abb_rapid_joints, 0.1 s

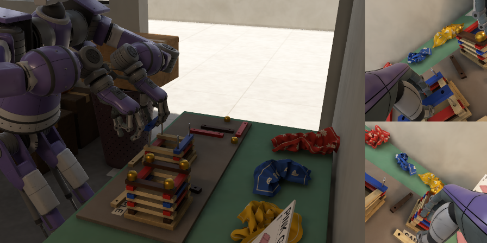R joints 107 64 -89 139 48 -81 79, 427 -174 187, 0 0 -100, 100 0 0, 28, tips 15 25 124, 23 68 126, 6 69 126, -10 40 66. L joints 87 27 -78 130 32 -107 87, 416 14 150, 0 1 -100, -100 0 0, 15, tips 15 -33 124, 24 -62 125, 7 -62 125, -10 -42 56. Torso joints 445. Base. Camera 922 -1007 634, -34 85 -39, 93 37 1
T_ROB_R: MoveAbsJ [107.4,63.8,-88.8,139.5,47.9,-80.8,79.2], vmax, fine, tool0;
T_ROB_R: g_MoveTo 28.0;
T_ROB_R: Set_thumb [14.9,25.3,124.3];
T_ROB_R: Set_index [23.4,68.1,125.7];
T_ROB_R: Set_middle [6.1,68.6,125.6];
T_ROB_R: Set_ring [-9.9,40.4,66.1];
T_ROB_L: MoveAbsJ [87.1,27.2,-77.5,130.2,32.1,-106.5,86.9], vmax, fine, tool0;
T_ROB_L: g_MoveTo 14.7;
T_ROB_L: Set_thumb [15.1,-32.7,123.8];
T_ROB_L: Set_index [24.2,-62.4,125.4];
T_ROB_L: Set_middle [6.8,-62.4,125.3];
T_ROB_L: Set_ring [-9.9,-42.2,56.1];
Set_torso [444.6];
Set_base [0.0,0.0,0.0];

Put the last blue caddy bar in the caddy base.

T_ROB_R: g_MoveTo 28.1;
T_ROB_R: Set_thumb [14.5,24.8,124.4];
T_ROB_R: Set_middle [6.1,68.7,125.5];
T_ROB_R: Set_ring [-9.8,40.2,65.7];
T_ROB_L: MoveAbsJ [86.5,27.4,-78.1,129.9,31.2,-105.9,86.9], vmax, fine, tool0;
T_ROB_L: g_MoveTo 0.3;
T_ROB_L: Set_thumb [16.8,-49.7,118.0];
T_ROB_L: Set_index [22.6,-53.8,122.8];
T_ROB_L: Set_middle [6.0,-52.9,121.1];
T_ROB_L: Set_ring [-9.8,-41.4,56.4];
Set_base [-0.1,0.0,0.0];
